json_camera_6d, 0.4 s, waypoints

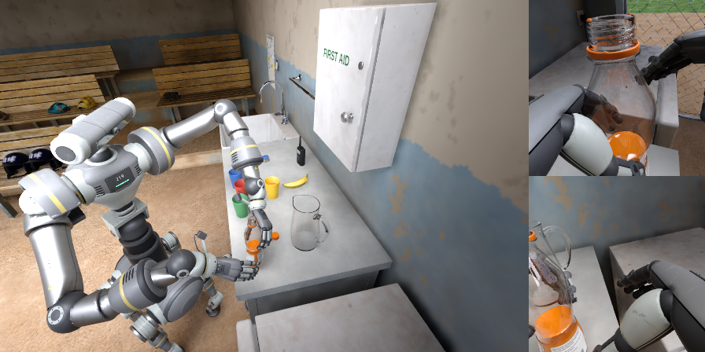R -68 270 769, 34 17 92, 91 18 -37, 81, tips 13 -10 103, 18 89 104, 3 90 105, -11 90 102, -24 88 86. L -36 233 844, -36 92 13, -73 -36 58, 47, tips 14 -7 104, 18 -67 105, 3 -66 106, -11 -61 102, -23 -73 92. Camera 820, -7 -82 -57
{"right": {"position": [-0.068, 0.270, 0.769], "rotation": [0.233, -0.968, 0.097, 0.911, 0.182, -0.371], "gripper": 0.081, "thumb": [0.013, -0.010, 0.103], "index": [0.018, 0.089, 0.104], "middle": [0.003, 0.090, 0.105], "ring": [-0.011, 0.090, 0.102], "little": [-0.024, 0.088, 0.086]}, "left": {"position": [-0.036, 0.233, 0.844], "rotation": [-0.582, -0.112, -0.805, -0.730, -0.364, 0.578], "gripper": 0.047, "thumb": [0.014, -0.007, 0.104], "index": [0.018, -0.067, 0.105], "middle": [0.003, -0.066, 0.106], "ring": [-0.011, -0.061, 0.102], "little": [-0.023, -0.073, 0.092]}}

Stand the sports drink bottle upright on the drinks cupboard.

{"right": {"position": [-0.069, 0.269, 0.769], "rotation": [0.233, -0.968, 0.097, 0.910, 0.182, -0.371], "gripper": 0.081, "thumb": [0.013, -0.010, 0.103], "index": [0.018, 0.089, 0.104], "middle": [0.003, 0.090, 0.105], "ring": [-0.011, 0.090, 0.102], "little": [-0.024, 0.088, 0.086]}, "left": {"position": [-0.033, 0.248, 0.853], "rotation": [-0.588, -0.112, -0.801, -0.729, -0.357, 0.585], "gripper": 0.032, "thumb": [0.016, -0.035, 0.099], "index": [0.017, -0.050, 0.102], "middle": [0.004, -0.056, 0.104], "ring": [-0.010, -0.059, 0.102], "little": [-0.023, -0.073, 0.092]}}
